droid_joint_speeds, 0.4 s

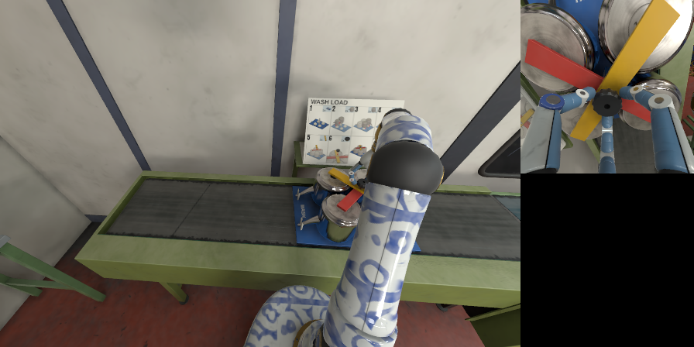R joints 12 31 -16 76 9 74 -164, 541 -204 198, 0 0 -100, -71 71 0, 42, tips 0 -28 146, 25 14 146, -26 14 146. Torso joints 581. Base. Camera 23 156 705, 73 4 -68, 6 -100 0

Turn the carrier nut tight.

[-0.25, 0.04, -0.39, 0.01, 0.21, 0.02, 1.53, 0.85, 0.000, 0.059, -0.032, -0.077, -0.042, -0.053, 0.076, -0.045, -0.051, 0.001, 0.000, 0.000, 0.000]
